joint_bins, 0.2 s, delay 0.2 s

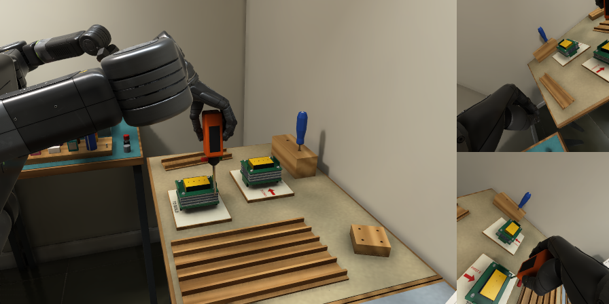R joints 110 12 -95 96 69 -86 84, 503 28 213, -1 -7 -100, 100 0 -1, 36, tips 17 21 124, 20 72 126, 3 72 125, -13 72 121, -28 68 109. L joints 101 99 -81 133 78 -71 37, 358 380 203, 1 -1 -100, -100 0 -1, 0, tips 14 -41 125, 21 -51 126, 4 -52 125, -13 -51 122, -27 -53 109. Torso joints 257. Base. Camera 309 -730 529, 27 87 -42, 96 -30 0

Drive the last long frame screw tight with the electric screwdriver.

128 128 128 128 127 129 129 55 128 128 128 128 128 128 128 128 128 128 128 128 128 128 128 128 128 128 128 128 128 128 0 128 128 128 128 128 128 128 128 128 128 128 128 128 128 128 128 128 128 128
